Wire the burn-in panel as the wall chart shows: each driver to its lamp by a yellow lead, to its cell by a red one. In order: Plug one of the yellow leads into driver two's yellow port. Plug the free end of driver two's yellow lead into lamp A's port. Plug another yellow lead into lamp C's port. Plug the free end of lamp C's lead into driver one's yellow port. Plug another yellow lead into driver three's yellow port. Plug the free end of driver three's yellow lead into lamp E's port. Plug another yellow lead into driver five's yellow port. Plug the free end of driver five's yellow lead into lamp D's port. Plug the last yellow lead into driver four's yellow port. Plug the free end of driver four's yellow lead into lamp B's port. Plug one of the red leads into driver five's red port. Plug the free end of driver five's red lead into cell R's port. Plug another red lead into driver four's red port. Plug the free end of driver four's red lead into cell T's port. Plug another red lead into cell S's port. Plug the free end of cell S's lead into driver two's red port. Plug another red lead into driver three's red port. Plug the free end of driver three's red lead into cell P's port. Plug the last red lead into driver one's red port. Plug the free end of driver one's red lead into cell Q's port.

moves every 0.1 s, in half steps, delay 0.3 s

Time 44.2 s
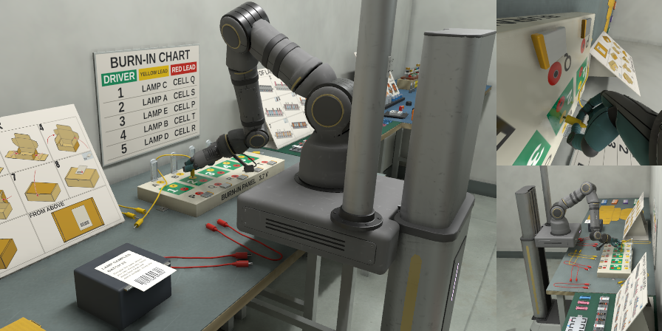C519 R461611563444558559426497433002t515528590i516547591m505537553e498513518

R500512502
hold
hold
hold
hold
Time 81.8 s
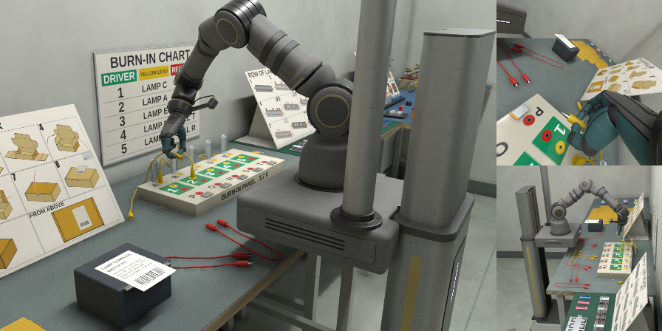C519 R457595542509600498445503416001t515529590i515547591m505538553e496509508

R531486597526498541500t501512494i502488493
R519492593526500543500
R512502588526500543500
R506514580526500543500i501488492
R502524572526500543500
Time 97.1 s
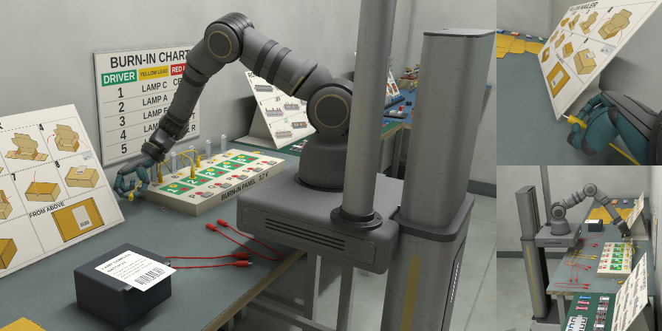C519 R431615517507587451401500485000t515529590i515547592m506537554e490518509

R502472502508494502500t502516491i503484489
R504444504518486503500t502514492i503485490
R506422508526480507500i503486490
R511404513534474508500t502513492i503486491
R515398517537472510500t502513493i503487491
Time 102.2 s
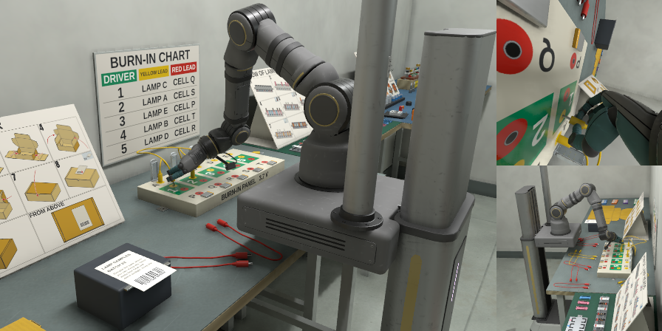C519 R449610545422559523469497405001t513529590i517547591m506538553e501513524

hold
R502500502
R502494500
R500488500
R500486500
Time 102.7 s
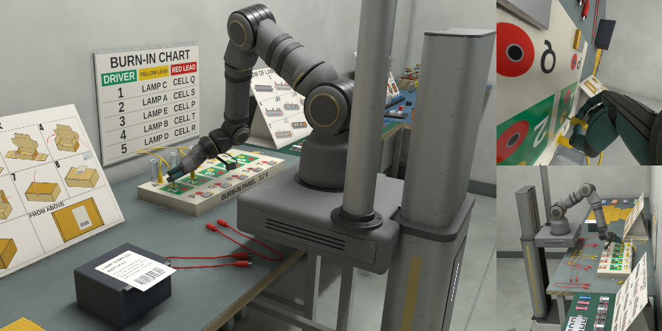C519 R450611545423559523469497405001t512529589i517547591m506538553e501513524

hold
R500492500
hold
hold
hold
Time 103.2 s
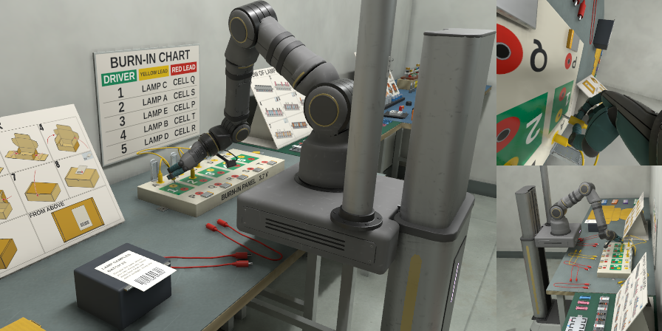C519 R450609545423559524469497405001t513529590i517547591m506538553e502511523

hold
R498502504494500502500
R496504504490500504500
R496506506488500505500
R496506504490500504500
R498506502
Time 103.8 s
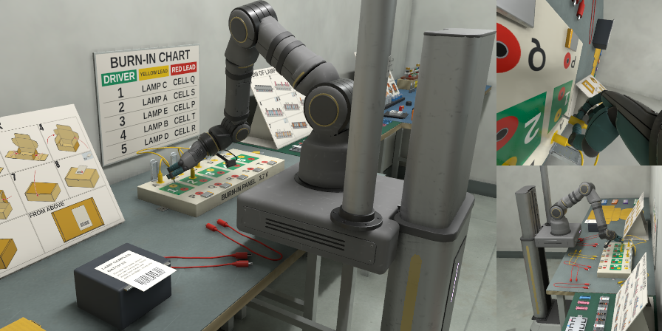C519 R450609545422559523469495405001t513529590i517547591m506538553e502511523

R500506502
R500508502
R500510502
R502510500
R506508500
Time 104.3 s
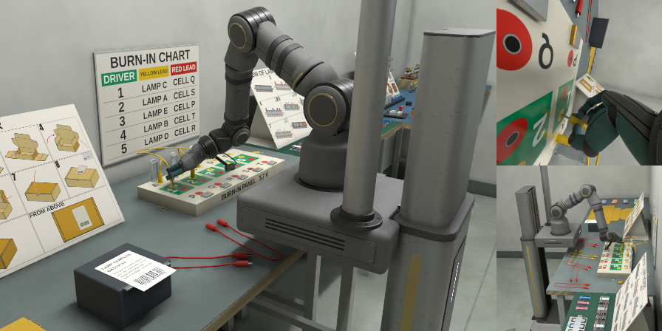C519 R449610546421558519469490405001t513529590i517547591m506538553e502515525

R508510500
R510510500
hold
hold
hold
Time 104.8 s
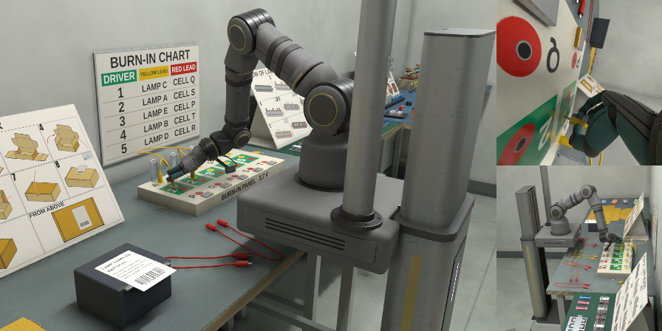C519 R449611546421558519469489406001t512529590i517547592m506538553e501516526

hold
hold
R502506502t505514492i502486490
R504508502t505517490i503482487
R504510502t505518489
R504512502
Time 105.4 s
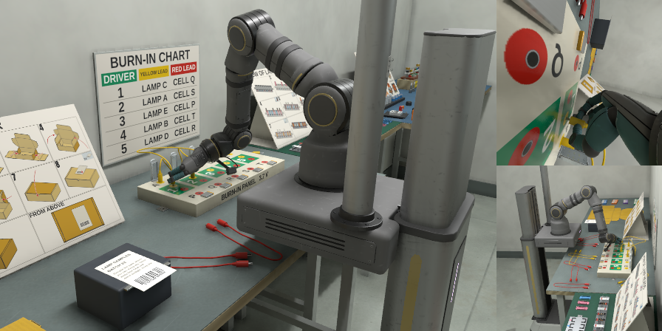C519 R450612546421558519469489406001t512529590i517547592m506538553e501516526

R502512502
R502514502t506518489
hold
hold
hold
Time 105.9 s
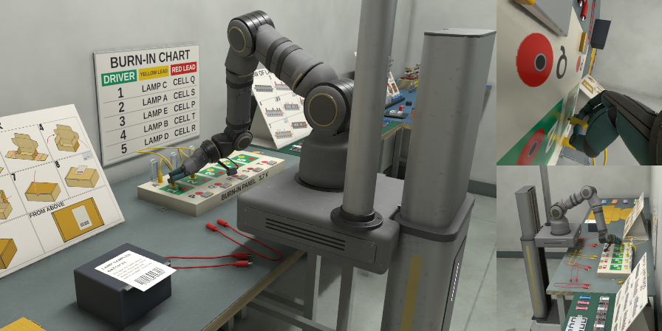C519 R450613546421558519469489406000t512529589i515547592m506538553e501517527

R502512502
R502514500
R502518500
R502516500
R502516502
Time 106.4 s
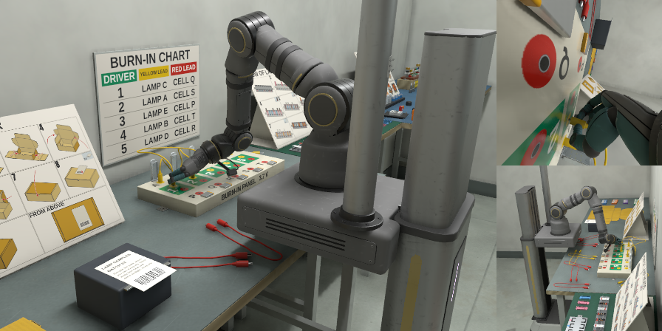C519 R450613546421558519469489406000t512529589i515547592m506538553e501517527

hold
R500516502
hold
hold
R500508500
R500502500
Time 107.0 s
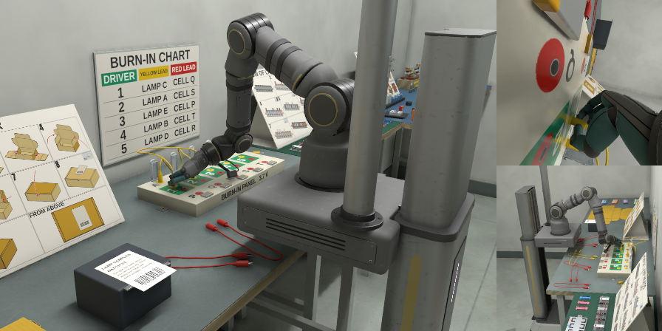C519 R450614546421558519469489406000t511530589i515548592m506538553e501518528

R500496500
R500494500
R502494500
hold
hold
hold
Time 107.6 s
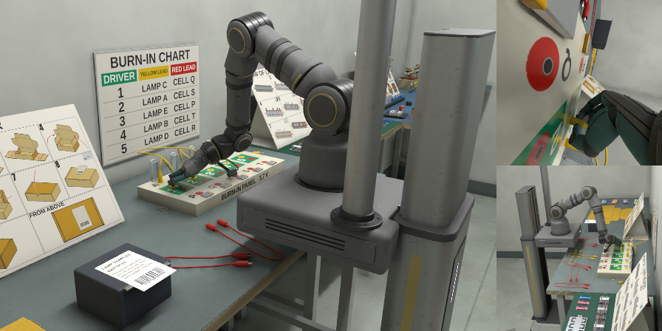C519 R450614546421558520469490406001t513529590i515547592m506538553e501517527

hold
Rt502510494i502490494
Rt499500500i500499500
Rt500499500i500501500
Rt500498500i499502500
Rt500498499i499502499
Rt500497499i499502499
Rt500493501i499508499m500499504
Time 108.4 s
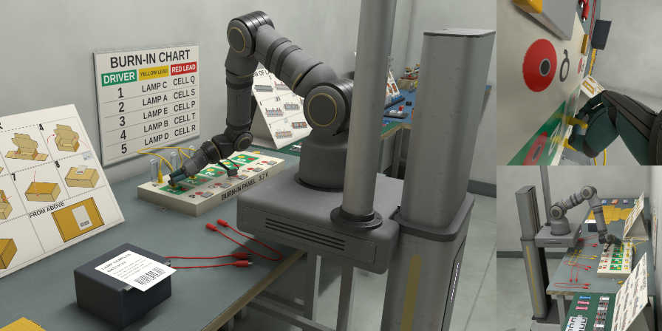C519 R451613545421558519469490406003t513528591i516548592m506538553e501517527

Rt501496501i499507500m500499506
Ri499505500m500498506
Ri500501500m500500505
R504498500m500500504
R510494498t501500500
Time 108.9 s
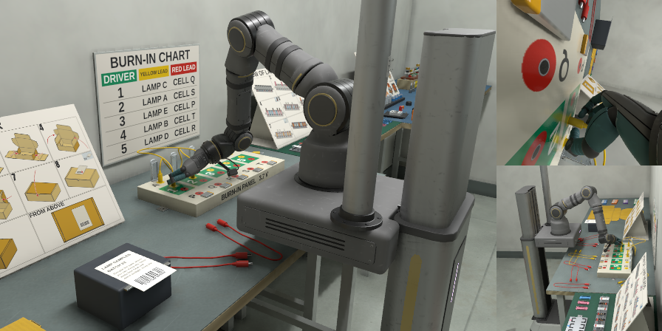C519 R451613546421558519469490406012t513522591i514556592m506536557e501517527

R524486495
R540476492
R550458490
R550436490
R540416490498500498500
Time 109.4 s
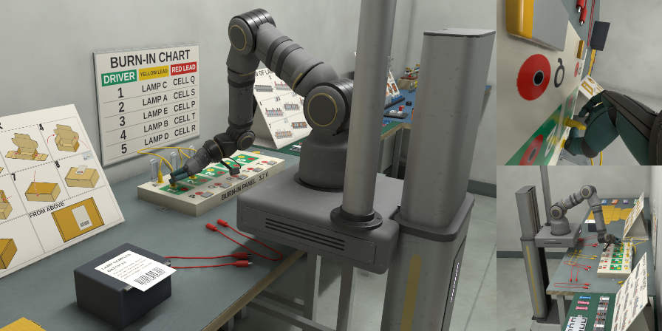C519 R453612545421558519469490406012t514522591i514557591m506536562e502516527

R524402495498500492500
R510400498497498482500
R500406500497498472500
R496426500494498464500
R496452502492498458500
